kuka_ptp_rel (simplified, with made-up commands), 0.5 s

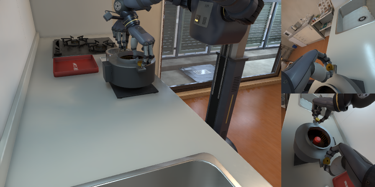R joints 109 32 -111 107 -94 41 -153, 520 -20 166, 0 0 -100, 61 79 0, 19, tips 14 30 124, 24 64 125, 7 64 126, -10 43 56, -22 42 51. L joints 114 22 -126 85 112 -105 173, 518 216 166, 1 0 -100, 53 -85 0, 19, tips 15 -29 124, 24 -64 125, 6 -63 125, -10 -43 56, -22 -42 51. Torso joints 694. Base. Camera 784 979 454, -29 -83 -47, -95 32 2

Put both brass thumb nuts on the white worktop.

R: PTP_REL {A1 1.66, A2 0.96, A3 0.92, A4 1.39, A5 0.97, A6 1.43, A7 0.89}
R: GRIP(4.5)
R: SET_thumb({thumb_x -0.6, thumb_y -3.6, thumb_z 1.6})
R: SET_index({index_x 0.0, index_y 1.5, index_z 0.5})
R: SET_middle({middle_x 0.0, middle_y 1.4, middle_z 0.5})
L: PTP_REL {A1 1.95, A2 1.02, A3 0.66, A4 2.11, A5 -0.27, A6 -1.08, A7 -0.82}
L: GRIP(4.0)
L: SET_thumb({thumb_x -0.2, thumb_y -3.8, thumb_z -1.5})
L: SET_index({index_x 0.0, index_y 1.5, index_z -0.4})
L: SET_middle({middle_x 0.0, middle_y 1.2, middle_z -0.6})
